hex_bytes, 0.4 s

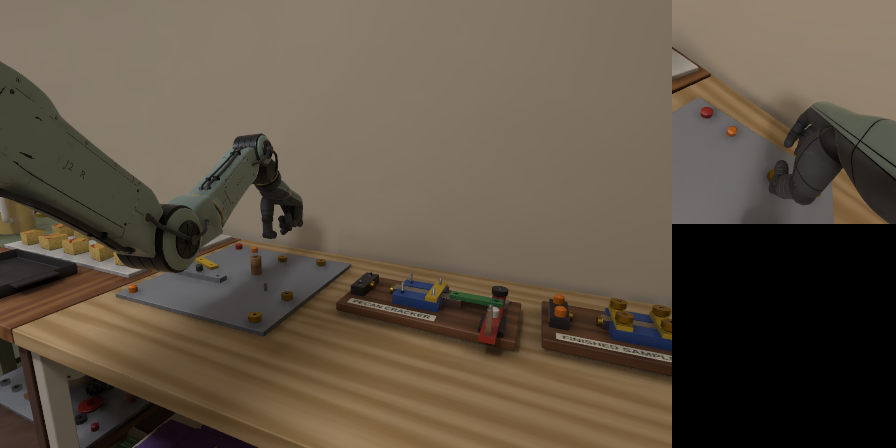R -147 291 1015, -1 100 0, 46 1 89, 14, tips 23 33 129, 23 80 131, 8 53 89, -13 48 79. Base. Camera 362, 0 24 97, 100 0 0

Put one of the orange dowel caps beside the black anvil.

BE88B089A7FC7F6801E0B800800800800800800800800800800800800800800800
